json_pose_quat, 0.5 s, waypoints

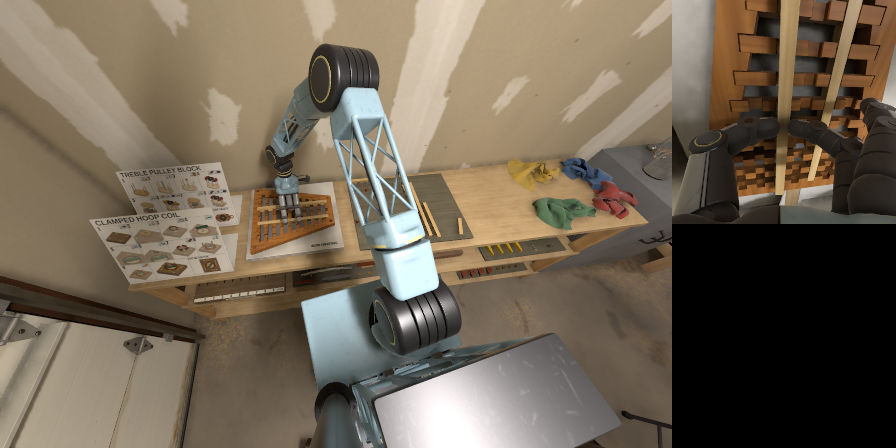R 698 205 75, -15 2 -99, -98 14 15, 8, tips 0 -17 158, 30 105 171, 0 14 160, -30 105 171. Base. Head -16 57. Camera 7 184 930, 52 -15 -84, -27 -96 0
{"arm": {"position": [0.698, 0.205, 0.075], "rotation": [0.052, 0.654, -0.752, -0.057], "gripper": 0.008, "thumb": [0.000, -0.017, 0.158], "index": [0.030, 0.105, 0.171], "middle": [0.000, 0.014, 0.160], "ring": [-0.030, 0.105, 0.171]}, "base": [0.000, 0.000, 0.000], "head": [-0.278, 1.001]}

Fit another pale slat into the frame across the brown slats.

{"arm": {"position": [0.698, 0.205, 0.064], "gripper": 0.000, "thumb": [0.000, -0.014, 0.157], "middle": [0.000, 0.011, 0.159]}}
